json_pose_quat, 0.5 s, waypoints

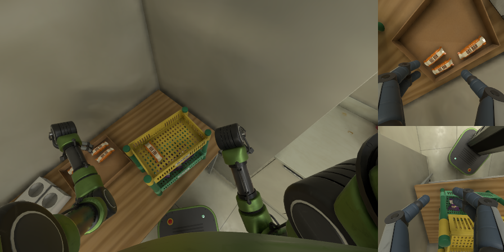R 365 -224 318, -1 0 -100, -64 77 0, 44, tips 0 -31 146, 12 30 146, -12 30 147. L 514 495 191, 6 -7 -100, 7 100 -7, 79, tips 0 49 145, 12 -48 147, -12 -48 147. Base. Camera 100 -8 1021, 50 -7 -86, -14 -99 0
{"right": {"position": [0.365, -0.224, 0.318], "rotation": [0.003, 0.340, -0.940, 0.001], "gripper": 0.044, "thumb": [0.000, -0.031, 0.146], "index": [0.012, 0.030, 0.146], "middle": [-0.012, 0.030, 0.147]}, "left": {"position": [0.514, 0.495, 0.191], "rotation": [0.030, 0.033, 0.998, -0.034], "gripper": 0.079, "thumb": [0.000, 0.049, 0.145], "index": [0.012, -0.048, 0.147], "middle": [-0.012, -0.048, 0.147]}, "base": [0.000, 0.000, 0.000]}

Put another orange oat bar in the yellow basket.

{"right": {"thumb": [0.000, -0.032, 0.146], "index": [0.012, 0.031, 0.147]}, "left": {"position": [0.499, 0.567, 0.152], "rotation": [-0.212, 0.351, 0.908, 0.091]}}
